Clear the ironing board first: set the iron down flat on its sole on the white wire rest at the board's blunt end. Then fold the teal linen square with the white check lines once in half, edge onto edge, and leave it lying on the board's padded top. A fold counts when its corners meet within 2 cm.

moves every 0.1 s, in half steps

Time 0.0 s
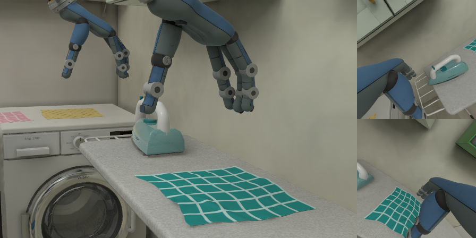C510 R505526449500600500590500544153t526483696i537667699m507668700r478668694e411382394 L431522581500600500410500456154t526517696i537333698m507332700r478331694e330379536

R499500497 L499500497t500499500i500501500m500501500r500501500
R499500497 L509500491499500497500t500491502i500509501m500509500r500509500
L525500479499500493500t500489502i500513501m500512500r500512500
L549502465501500487500t500484501i500514501m500512500r500512500
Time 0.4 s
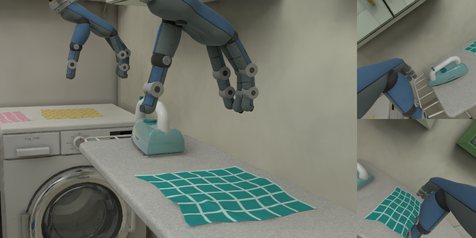C510 R505526449500600500590500544153t526483696i537667699m507668700r478668694e411382394 L433522580502600499410502456138t527508698i537345700m507342700r478342694e330380537

L570504452499500481500t500488500i500512500m500512500r500512500
L584504443499500477500t500490500i500509500m500512500r500512500
L590504440497500476500t500496500i500504500m500505500r500505500
L591504438498500474500t500497500i500502500m500504500r500504500
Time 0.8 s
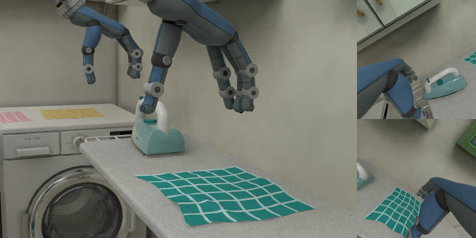C510 R505526449500600500590500544153t526483696i537667699m507668700r478668694e411382394 L448523571515599499411513456116t527496698i537355700m507354700r478353694e337382536

L593504439497500473500t500494500i500504500m500501500
L594504437496500470500t500498500i500501500m500502500
L593506439495500468500t500494500i500504500m500503500
L585510444497500469500t500502500i500499500m500501500
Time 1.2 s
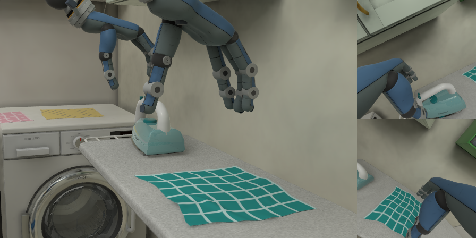C510 R505526449500600500590500544153t526483696i537667699m507668700r478668694e410382395 L466523560531595497414526455108t527491698i537358700m507356700r478355694e345387536

L576516448497500476500
L562520459498500483500
L542524469
L523520483
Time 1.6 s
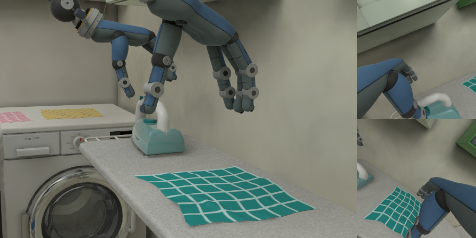C510 R506526449500600500590500544153t526483696i537667699m507668700r478668694e410382395 L476526554539592497417533455112t527494698i537356700m507356700r478355694e354393536

hold
hold
hold
hold
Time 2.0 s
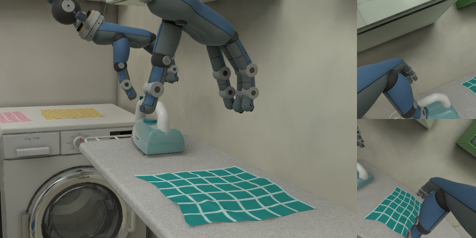C510 R505525449500600500590500544153t526483696i537667699m507668700r478668694e411382394 L477527553540592496417534455112t527494698i537356700m507356700r478355694e355394536

R498502499
hold
hold
hold
L497502496
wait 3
L498520499t500497500i500504500m500505500r500505500
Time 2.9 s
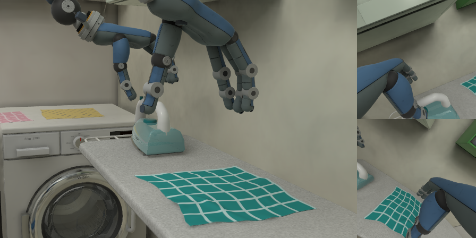C510 R505526449500600500590500544153t526483696i537667699m507668700r478668694e411382394 L477528553540592496417534455112t527494698i537356700m507356700r478355694e356394536

L497542501t500490500i500511500m500512500r500512500
L497568501t500490500i500511500m500512500r500512500
L499578502t500490500i500511500m500512500r500512500
L500570500t500491500i500512500m500512500r500512500
